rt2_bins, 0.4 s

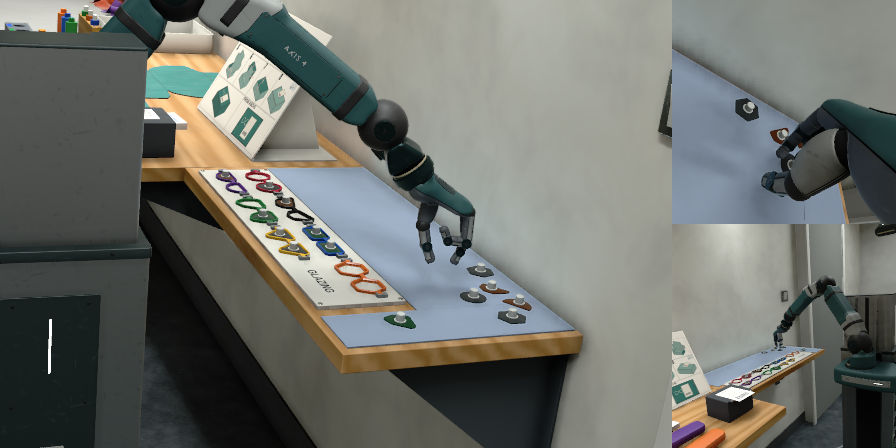R -127 -602 49, -1 -4 -100, -32 -95 4, 12, tips 16 28 125, 15 66 126, 7 43 74. Base. Camera -1567 204 653, 87 -37 -33, -36 -93 11

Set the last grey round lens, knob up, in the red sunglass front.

0 128 128 128 128 128 128 223 128 128 128 128 128 128 128 128 128 124 128 128
